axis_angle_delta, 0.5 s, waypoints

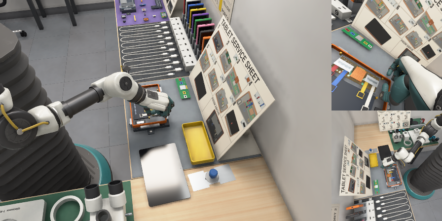R 378 -434 803, 8 -6 -100, 76 -65 10, 12, tips 17 27 106, 18 65 108, 6 44 75, -10 40 67, -21 39 60. Base. Camera -60 -851 1541, 48 43 -77, 65 -76 -2

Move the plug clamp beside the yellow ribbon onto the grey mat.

position: 0.8 3.2 -0.3; rotation: 0.03 -0.07 1.00 1.6; gripper: 0.9; thumb: 0.0 0.3 0.0; index: 0.0 -0.2 0.1; middle: 0.0 0.0 -0.1; ring: 0.0 0.0 -0.1; little: 0.0 0.0 -0.1
base: 0.0 0.0 0.0
